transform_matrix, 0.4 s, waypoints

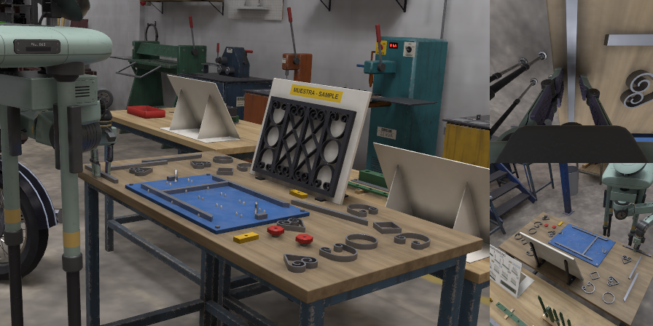R 466 186 861, 0 0 -100, 97 -25 0, 28. Base. Camera -837 -1444 1359, 77 60 -22, 62 -78 4
matrix: 0.250 0.968 -0.005 0.466 0.968 -0.250 0.000 0.186 -0.001 -0.004 -1.000 0.861; gripper: 0.028
base: 0.000 0.000 0.000

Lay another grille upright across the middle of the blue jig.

matrix: 0.250 0.968 -0.004 0.466 0.968 -0.250 0.001 0.186 0.000 -0.004 -1.000 0.860; gripper: 0.000
